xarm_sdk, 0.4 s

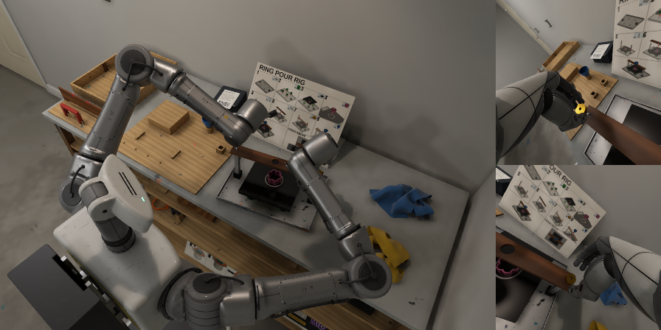R 664 -193 1071, 0 0 -100, 98 21 0, 41, tips 14 22 134, 25 80 135, 6 79 135, -11 43 71. L 582 92 1077, 0 0 -100, -26 -97 0, 17, tips 16 -36 133, 25 -71 136, 7 -69 135, -11 -47 60. Base. Camera -76 -501 2002, 49 41 -77, 63 -77 0
right.set_servo_cartesian([664.2, -193.1, 1070.7, 179.8, 0.0, 102.2])
right.set_gripper_position(338)
right.move_thumb(13.9, 22.2, 133.9)
right.move_index(25.4, 79.7, 135.2)
right.move_middle(6.4, 79.5, 135.0)
right.move_ring(-10.7, 43.4, 71.5)
left.set_servo_cartesian([582.1, 92.3, 1077.1, -179.9, 0.2, -15.0])
left.set_gripper_position(141)
left.move_thumb(16.3, -36.1, 133.2)
left.move_index(25.3, -70.6, 135.6)
left.move_middle(7.0, -68.5, 134.8)
left.move_ring(-10.7, -47.0, 60.3)
base.move(0.0, 0.0, 0.0)

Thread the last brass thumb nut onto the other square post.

right.set_servo_cartesian([664.0, -193.2, 1070.8, 179.8, 0.0, 102.2])
right.move_thumb(13.9, 22.2, 134.0)
right.move_index(25.4, 79.6, 135.2)
right.move_middle(6.3, 79.6, 134.7)
right.move_ring(-10.7, 43.4, 72.1)
left.set_servo_cartesian([581.2, 92.3, 1067.4, -179.9, 0.2, -15.0])
left.set_gripper_position(23)
left.move_thumb(17.2, -48.0, 129.6)
left.move_index(24.5, -64.5, 133.9)
left.move_middle(6.8, -63.7, 133.0)
left.move_ring(-10.7, -46.3, 60.6)
